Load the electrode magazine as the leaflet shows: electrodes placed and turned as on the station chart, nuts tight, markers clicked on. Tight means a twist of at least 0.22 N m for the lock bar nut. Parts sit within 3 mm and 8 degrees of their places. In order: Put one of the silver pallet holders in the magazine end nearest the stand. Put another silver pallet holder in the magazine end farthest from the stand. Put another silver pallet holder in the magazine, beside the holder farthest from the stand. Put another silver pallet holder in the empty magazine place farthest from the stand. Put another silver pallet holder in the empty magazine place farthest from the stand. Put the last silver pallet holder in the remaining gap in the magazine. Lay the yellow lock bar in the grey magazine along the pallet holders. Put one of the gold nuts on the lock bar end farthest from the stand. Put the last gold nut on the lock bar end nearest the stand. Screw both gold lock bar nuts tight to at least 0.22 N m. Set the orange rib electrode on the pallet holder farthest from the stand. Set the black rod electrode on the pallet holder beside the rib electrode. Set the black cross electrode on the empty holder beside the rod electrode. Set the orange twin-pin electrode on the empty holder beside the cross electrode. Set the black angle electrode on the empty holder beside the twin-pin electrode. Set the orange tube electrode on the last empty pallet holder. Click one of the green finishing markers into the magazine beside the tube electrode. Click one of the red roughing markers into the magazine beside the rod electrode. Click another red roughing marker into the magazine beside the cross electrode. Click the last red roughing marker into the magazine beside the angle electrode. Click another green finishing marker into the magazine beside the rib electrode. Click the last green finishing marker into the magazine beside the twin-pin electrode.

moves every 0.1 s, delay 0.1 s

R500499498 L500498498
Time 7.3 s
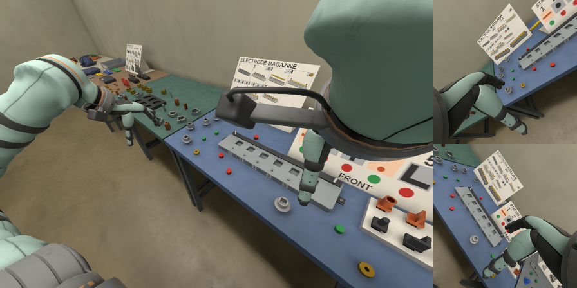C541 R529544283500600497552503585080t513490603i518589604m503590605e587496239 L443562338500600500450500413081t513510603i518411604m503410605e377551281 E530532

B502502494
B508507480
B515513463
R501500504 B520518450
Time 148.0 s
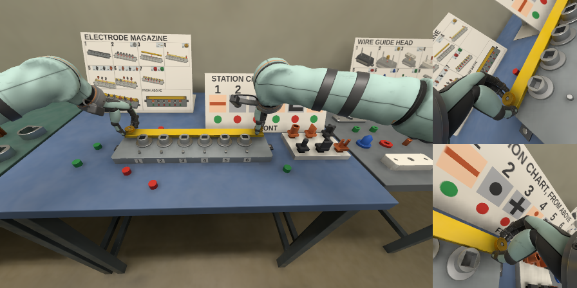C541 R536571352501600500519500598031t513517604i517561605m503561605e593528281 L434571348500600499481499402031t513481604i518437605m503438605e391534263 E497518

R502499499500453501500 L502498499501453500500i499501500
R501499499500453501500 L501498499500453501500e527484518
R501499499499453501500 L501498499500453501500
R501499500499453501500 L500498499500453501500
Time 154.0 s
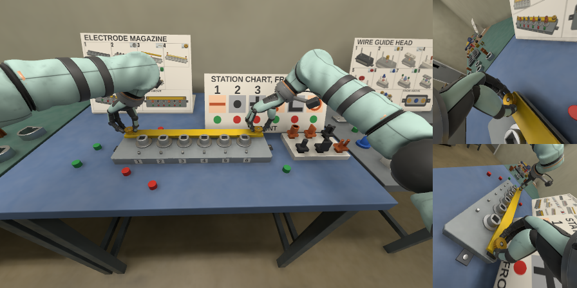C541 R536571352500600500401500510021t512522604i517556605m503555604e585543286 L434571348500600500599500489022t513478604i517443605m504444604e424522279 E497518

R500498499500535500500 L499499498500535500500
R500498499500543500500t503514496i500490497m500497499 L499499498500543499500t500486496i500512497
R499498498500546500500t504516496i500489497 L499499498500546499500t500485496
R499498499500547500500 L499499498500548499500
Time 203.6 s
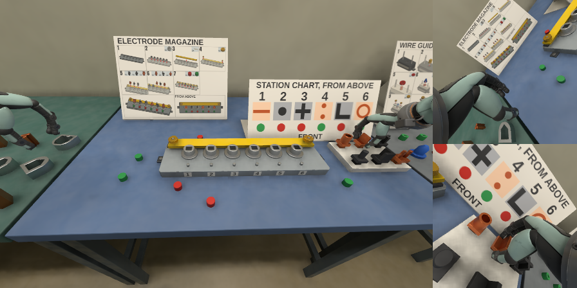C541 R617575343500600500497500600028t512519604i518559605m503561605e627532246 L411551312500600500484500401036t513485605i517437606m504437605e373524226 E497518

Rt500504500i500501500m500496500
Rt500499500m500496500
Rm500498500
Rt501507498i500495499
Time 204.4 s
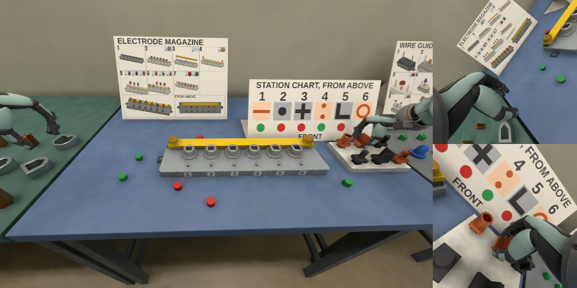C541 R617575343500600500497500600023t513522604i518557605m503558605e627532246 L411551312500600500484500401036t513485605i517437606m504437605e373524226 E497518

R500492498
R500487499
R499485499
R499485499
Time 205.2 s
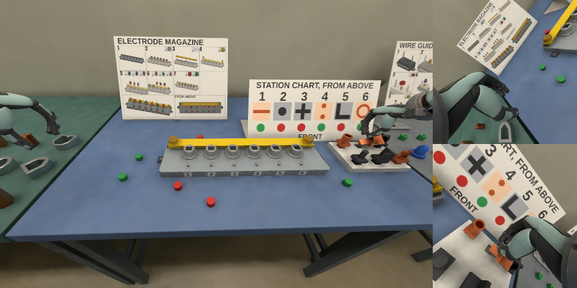C541 R617568343500600500497500600000t514537600i517547602m503552603e627531247 L411551312500600500484500401036t513485605i517437606m504437605e373524226 E497518

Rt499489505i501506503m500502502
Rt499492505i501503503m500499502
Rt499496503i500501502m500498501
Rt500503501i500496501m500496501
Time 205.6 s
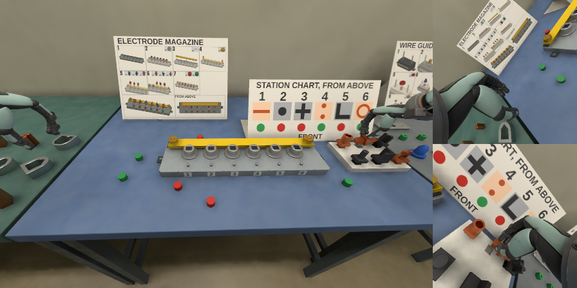C541 R617568343500600500497500600008t513530604i518550605m503552605e627531247 L411551312500600500484500401036t513485605i517437606m504437605e373524226 E497518

Rt500505500i500495500m500495500
Rt500502500i500497500m500499500
R500497499t500491500i500508500m500506500
R500496499t500484500i500515500m500513500
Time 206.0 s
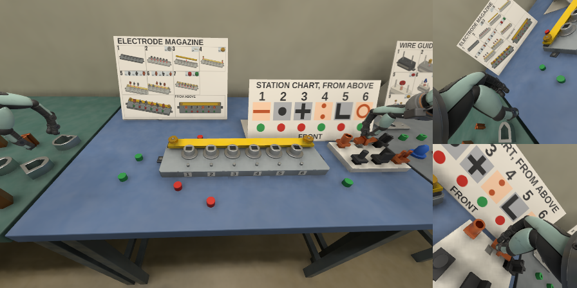C541 R617568343500600500497500600002t513533605i518547606m503549605e627531247 L411551312500600500484500401036t513485605i517437606m504437605e373524226 E497518

R499496499t500483500i500516500m500513500
Rm500509500
hold
R500497499m500502500
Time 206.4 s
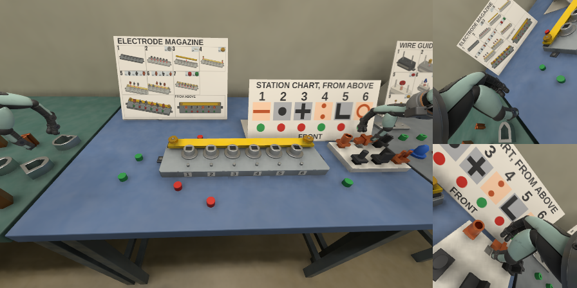C541 R617568343500600500497500600035t513516605i518564606m503563606e627531247 L411551312500600500484500401036t513485605i517437606m504437605e373524226 E497518

R503495500500500504500
R506493502500501510500t500501500i500499500m500499500
R511494505500502518500t500496500i500504500m500504500
R515495507501502524500
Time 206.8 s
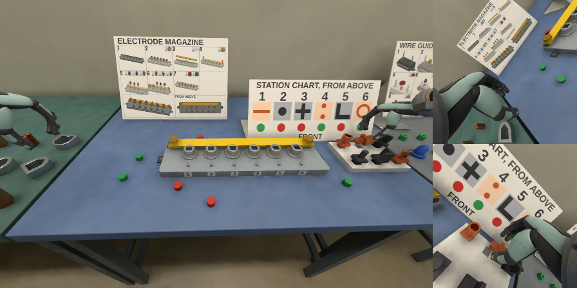C541 R620566345485599499499501600037t513515605i518564606m503564606e626532249 L412551312500600500484500401036t513485605i517437606m504437605e373524226 E497518

R514496506501501522500
R511497504501501517500
R506497502501501510500
hold
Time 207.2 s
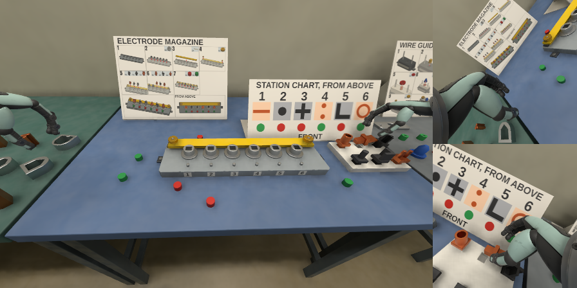C541 R624565347460591501500499600044t513511605i518568606m503568606e624535253 L411551312500600500484500401036t513485605i517437606m504437605e373524225 E497518

hold
hold
hold
Rt500499500i500502500m500498499
Rt500493501i499508501m500487493
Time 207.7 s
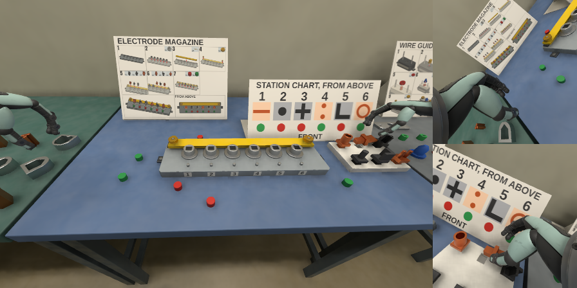C541 R624565347459591501500499600044t513511605i518568606m503567605e624536253 L411551312500600500484500401036t513485605i517437606m504437605e373524226 E497518

Rt500486501i497515500m501473478
Rt500482499i495516498m502475468
Rt500485497i496512497m502484467
Rt500492498
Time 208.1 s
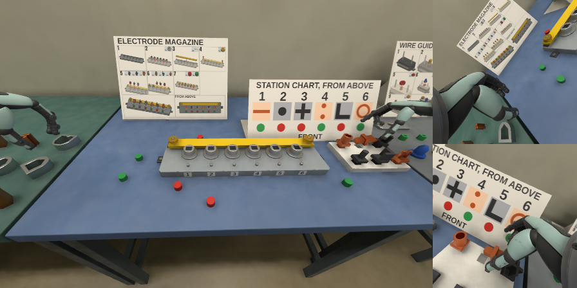C541 R624565347459591501500499600054t512495605i514584605m505540578e624536253 L411551312500600500484500401036t513485605i517437606m504437605e373524226 E497518

Rm500498491
Rm500500497
hold
Rt500501500i500497501m500500499
R500499498t500506501i500488501
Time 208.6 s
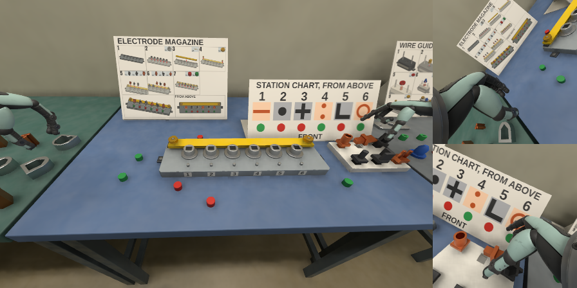C541 R624565347459591501500499600060t512490603i513588604m505537563e624536253 L411551312500600500484500401036t513485605i517437606m504437605e373524226 E497518

R500500499t500511501i500484501
R500502499t500515501i500486501
R500503499t500512500i500488500
R500503498t500511500i500495500
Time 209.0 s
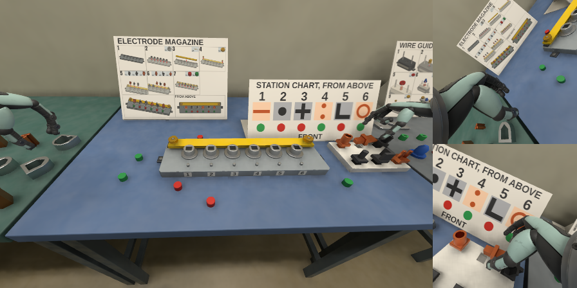C541 R624566347459591501500499600036t513505605i513570606m505537563e625536253 L411551312500600500484500401036t513485605i517437606m504437605e373524226 E497518

R499503498t500505500i500496500
R499503499t500504500i500498500
R500504499t500503500
R500506499t500504500
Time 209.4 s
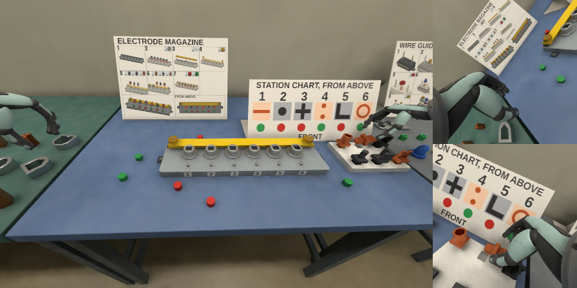C541 R624568347459591501500499600027t512511605i513566605m505537563e625537253 L411551312500600500484500401036t513485605i517437606m504437605e373524226 E497518

R500506499i500495500
R499506499t501500500i500499500
R499506498t500501500i500501500
R499506498i500502500
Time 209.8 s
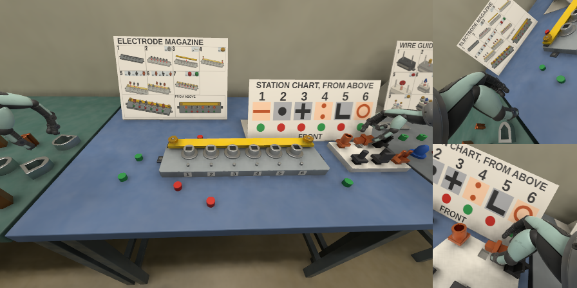C541 R624572347459591501500499600025t513513605i513564605m505537562e625538252 L411551312500600500484500401036t513485605i517437606m504437605e373524226 E497518

R499506499
R500505499
R500504499
R499503499
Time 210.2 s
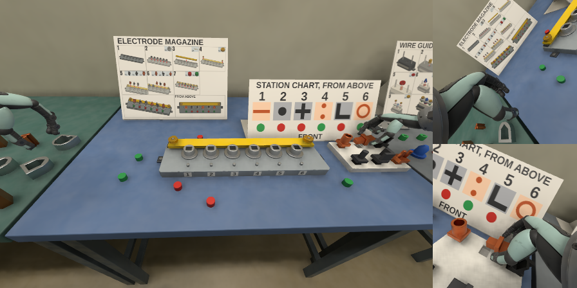C541 R624575347459591501500499600024t513514605i513565605m505537562e626539252 L411551312500600500484500401036t513485605i517437606m504437605e373524225 E497518

R499501498
R500500498
hold
hold
